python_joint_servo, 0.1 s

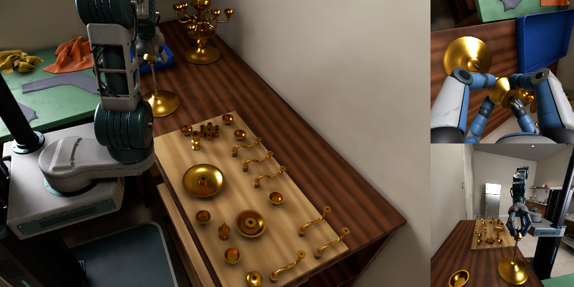R joints 15 -81 7 118 -10 22 31, 363 396 226, 8 54 -84, 74 53 41, 38, tips 0 -28 156, 28 0 156, 0 29 156, -30 0 157. Torso joints 594. Base. Camera 223 -657 853, 24 65 -72, 94 -35 -1
arm.servo_j([0.267, -1.410, 0.129, 2.060, -0.167, 0.389, 0.546])
arm.gripper.move(0.038)
arm.move_thumb(0.000, -0.028, 0.156)
arm.move_index(0.028, 0.000, 0.156)
arm.move_middle(0.000, 0.029, 0.156)
arm.move_ring(-0.030, 0.000, 0.157)
torso.move(0.594)
base.move(0.000, 0.000, 0.000)

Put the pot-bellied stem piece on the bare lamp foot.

arm.servo_j([0.302, -1.448, 0.223, 2.105, -0.159, 0.244, 0.522])
arm.gripper.move(0.024)
arm.move_thumb(-0.001, -0.001, 0.142)
arm.move_index(-0.013, -0.001, 0.129)
arm.move_middle(-0.004, -0.013, 0.128)
arm.move_ring(0.017, -0.001, 0.123)
torso.move(0.595)
